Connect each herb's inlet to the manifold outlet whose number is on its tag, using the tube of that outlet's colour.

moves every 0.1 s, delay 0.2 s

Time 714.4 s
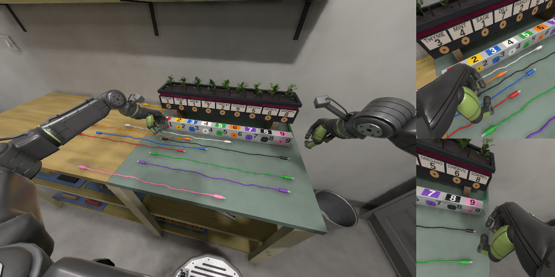C542 R585586341478597513550500587008t517530606i518564607m506544574r490540566l478539560e632550251 L447603373537589475464490407009t518470606i518436608m506456574r490460566l479461559e388564293

B501444523
B500449521
B500455519
B500461515
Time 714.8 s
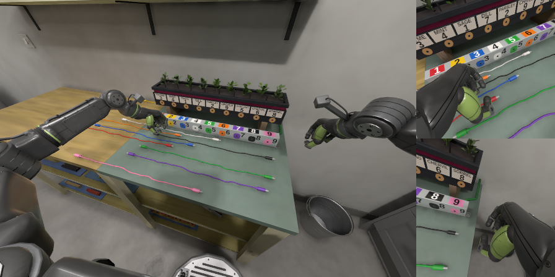C542 R585586341477597513550500587008t517530606i518564607m506544574r490540566l478539560e631550251 L447603373537589475464489407009t518470606i518436608m506456574r490460566l479461559e387564294

B500469512
B500477509
B500486506
B500494503
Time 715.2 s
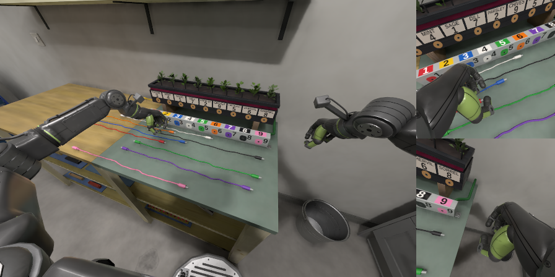C542 R585586341477596513550500587008t517530606i518564607m506544574r490540566l478539560e629550251 L446603373537590475464489407009t518470606i518436608m506456574r490460566l479461559e385564295

hold
hold
hold
hold
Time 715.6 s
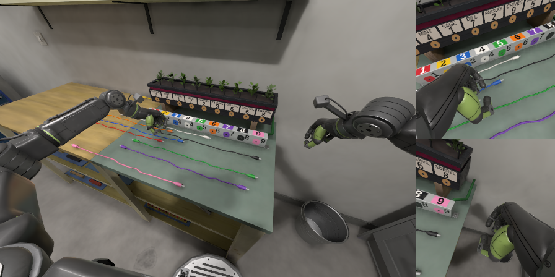C542 R585586341478597513550500587008t517530606i518564607m506544574r490540566l478539560e629550250 L446603373537589475464489407009t518470606i518436608m506456574r490460566l479461559e385564295

hold
R495502502502498506500 L499500508
R488505506505496513500 L496503520
R486507508506495516500 L495505531
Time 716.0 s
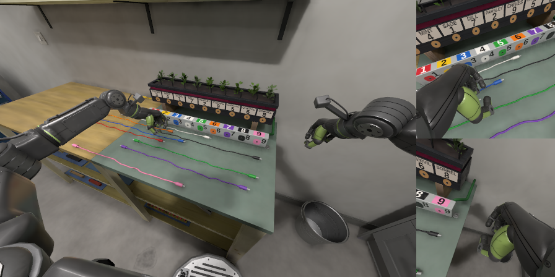C542 R585586341476596513550500587008t517530606i518564607m506544574r490540566l478539560e629550250 L447603373537589475464489407009t518470606i518436608m506456574r490460566l479461559e386564296

R487507507506495515500 L494507538500499500500
R487507507506496515500 L493510541
R488506507505496515500 L494513539
R487506506505496515500 L495520529
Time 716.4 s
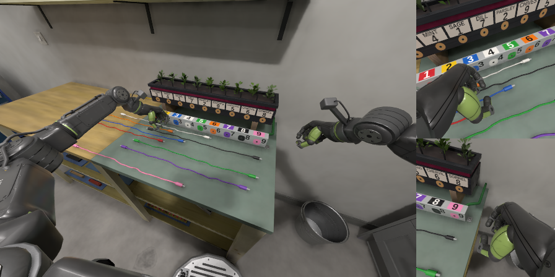C542 R578589345454587518542504590008t517530606i518564607m506544574r490540566l478539560e630555247 L444606388538589475464489407009t518470606i518436608m506456574r490460566l479461559e398566307

R487506506506496516500 L497527518501499501500
R487507507506495516500 L498526508
R486506507506495515500 L499520501
R485506507506496515500 L499511499500499500500
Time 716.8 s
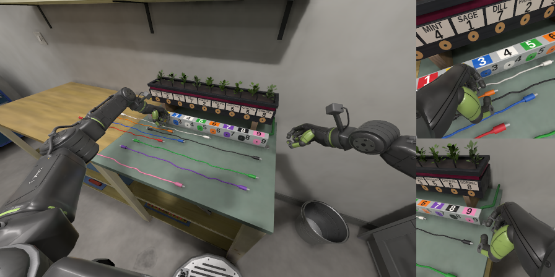C542 R571592348434572520535506593008t517530606i518564607m506544574r490540566l478539560e630560246 L442616399538589476465489407009t518470606i518436608m506456574r490460566l479461559e411569314

R486507507506496515500 L500503499
R486507507506495515500
R486507508506496515500
R486507508506496515500
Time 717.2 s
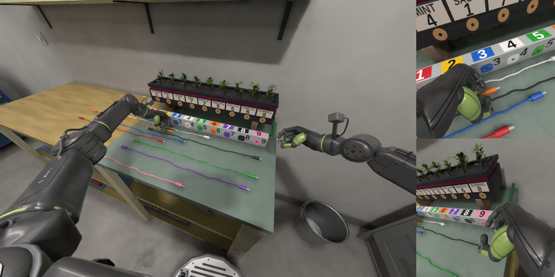C542 R563595352416551519525505597008t517530606i518564607m506544574r490540566l478539560e628567249 L442621400538589476466489407009t518470606i518436608m506456574r490460566l479461559e412571314

R486508508506495515500
R485507507505495515500
R486506506505496514500
R491503503504498509500
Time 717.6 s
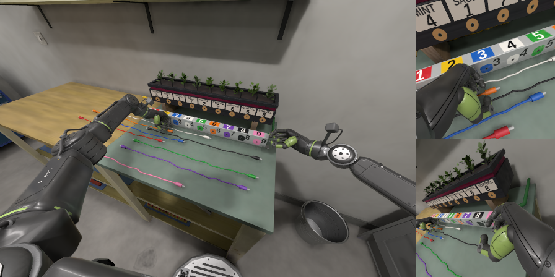C542 R558597356407531517518502598008t517530606i518564607m506544574r490540566l478539560e623582252 L442621400538589476466489407009t518470606i518436608m506456574r490460566l479461559e412571314

hold
R500498499
hold
hold
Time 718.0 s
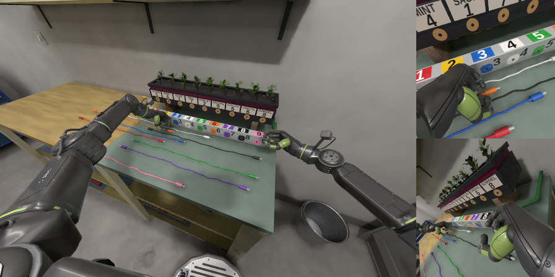C542 R555598357403520515516500599008t517530606i518564607m506544574r490540566l478539560e620589252 L442621400538589476466489407009t518470606i518436608m506456574r490460566l479461559e412571314

hold
L504505502
L507511504
L508515504500501500500
L507517504
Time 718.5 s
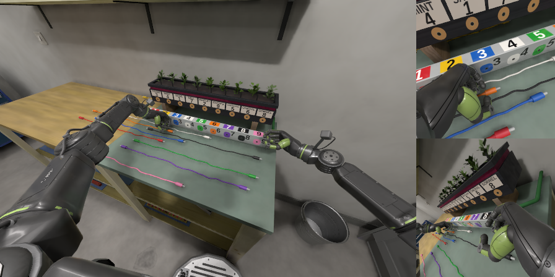C542 R555598357403521515516500599008t517530606i518564607m506544574r490540566l478539560e620589253 L443623401538589476466490406008t518470606i518439607m506456574r490460566l479461559e415572316

L506516503i499494501
L505514502i498491503
L504512500i497487505
L504511500i497484507
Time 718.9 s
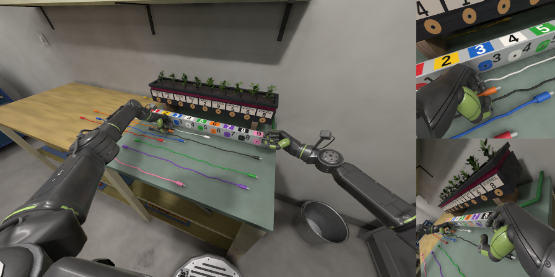C542 R555598358403521515516500599008t517530606i518564607m506544574r490540566l478539560e620589255 L443627404539590479466492406004t518470606i520446603m506456574r490460566l479461559e420573319

Li496481507
Li496479508
Lt500496500i497488509
L504507500t500495500i499497507
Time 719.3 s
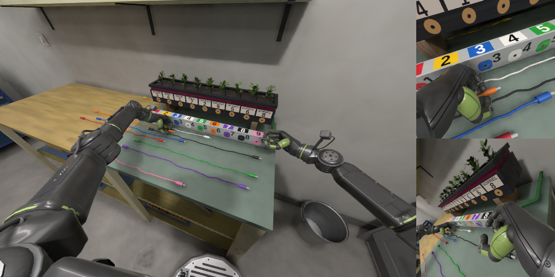C542 R555598358403521515516500599008t517530606i518564607m506544574r490540566l478539560e619590255 L443627404539590479466493406004t517470606i520446602m506456574r490460566l479461559e420573320

L505503500t500495500i499498506
L505503499t500495500i499499505
Lt500498499i499496504
L504503498t501494496i500498502m500500499r500500499l500500499
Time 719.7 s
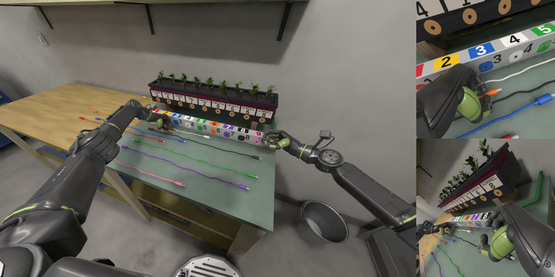C542 R555598358403521515516500599008t517530606i518564607m506544574r490540566l478539560e620589254 L443627403539590478466492406000t517468608i520450604m506456574r490460566l479461559e420573318

L504501498t501490494i500501500m500500497r500500497l501500497
Lt501488493i500503499
Lm500500497r500500497l501499497
Lt501490495i501503500m500500497r500500497l501499497
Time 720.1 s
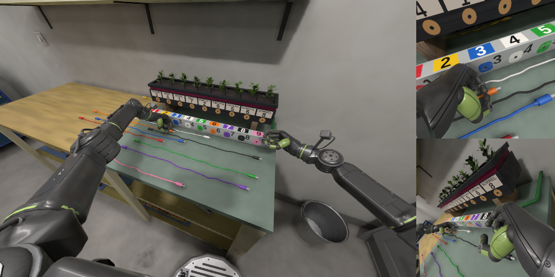C542 R555598358403521515516500599008t517530606i518564607m506544574r490540566l478539560e619589253 L444626403538589477466490406000t518465606i520452603m507456572r490460563l479461557e420572318

Lt501490495m500500497
Li500503500m500500497r500500498l500500498
Lt500493497i498501501m500500499
Lt500500499i497494502m500500502r500500502l500500502
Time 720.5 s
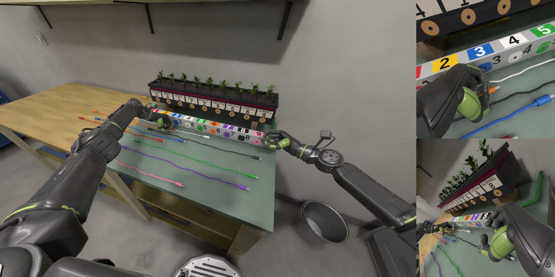C542 R555598357403521515516500599008t517530606i518564607m506544574r490540566l478539560e619589253 L444626403538589476466490407000t518463605i522452604m507456568r490460560l479460554e421572318

Lt500506502i498486503m500502504l500501504
Lt500507501i497484503m500502504r500499505l500501503
Li497482504m500501503
Li496481505r500500502l500500502
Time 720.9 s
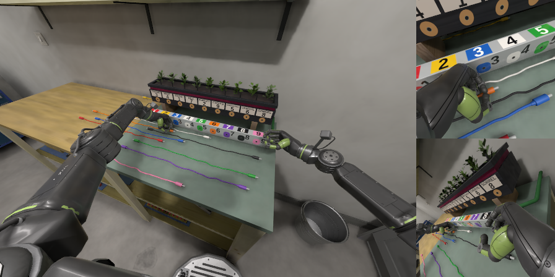C542 R555598358403521515516500599008t517530606i518564607m506544574r490540566l478539560e619589254 L444626402538590476465490407000t517467606i520449603m507458571r490460563l479461557e420572318

Li496480506m500499501r500500502
Li496478507m500499501
Li495476507l500500501
Li495474507m499499501
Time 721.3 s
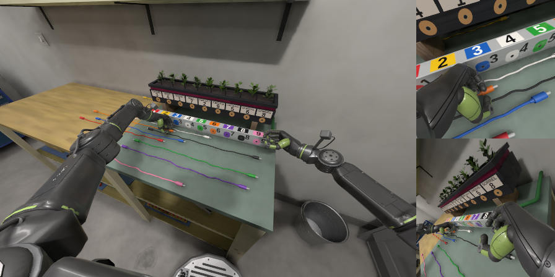C542 R555598358403521515516500599008t517530606i518564607m506544574r490540566l478539560e619589254 L444627402537590476464490407003t517470606i520446603m507457573r490460566l478461559e420572319

Li495473508
L500502504i494471508
Li494471508
Li494470508
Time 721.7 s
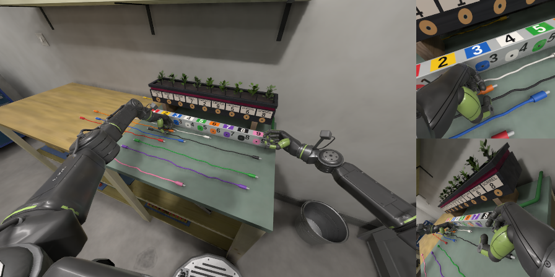C542 R555598358403521515516500599008t517530606i518564607m506544574r490540566l478539560e619589255 L444626402537590476464490407005t517470606i519443603m506456574r490460566l478461559e419573319

hold
Li494470508
L500498504
L498492502i494469508
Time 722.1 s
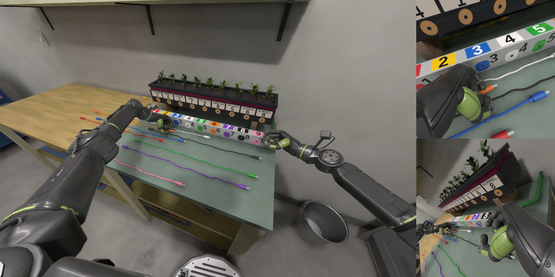C542 R555598358403521515516500599008t517530606i518564607m506544574r490540566l478539560e619589255 L444626402537590476465490407006t517470606i519442604m506456574r490460566l478461559e419573319

L497488500
L497486500e489491496
Re502496501 L499488501i497483501
L501489503i498490498
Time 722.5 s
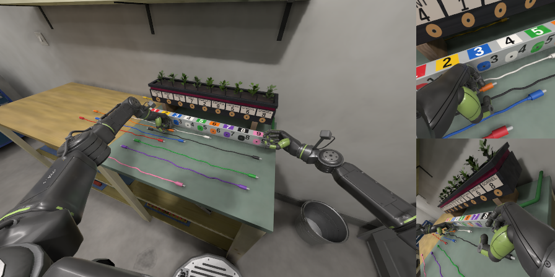C542 R555598358403521515516500599008t517530606i518564607m506544574r490540566l478539560e620589254 L443623399537590475465489407015t517470607i515424614m506456574r490460566l478461559e413572315

Li499495497
Li499498497
Li500499497
Lt500500499i500500497
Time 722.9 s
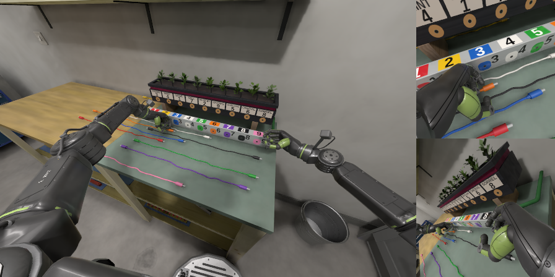C542 R555598358403521515515500599008t517530606i518564607m506544574r490540566l478539560e620588254 L442622399537589475465488407014t517470607i516425612m506456574r490460566l478461559e412571315

Li500500498
Li500500498
Li500500499
Li500500499
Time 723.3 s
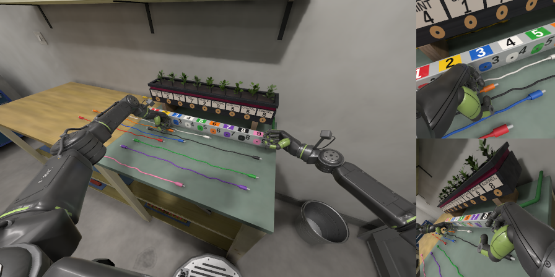C542 R555598357403521515516500599008t517530606i518564607m506544574r490540566l478539560e620588253 L442622399538589475466489407011t517470606i517431609m506456574r490460566l478461559e412570315

L502495501t500500501
Li499500500
hold
Li499500500
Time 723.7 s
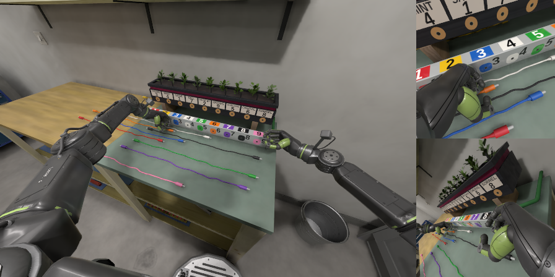C542 R555598357403521515516500599008t517530606i518564607m506544574r490540566l478539560e620588253 L442621400538589475466489407010t517470606i517434608m506457574r490460566l478461559e412570315

L503499501501499500500
L506504505501497500500
L508511508500496500500i499498501
L508517508499497500500i499496501
L507519507498498501500
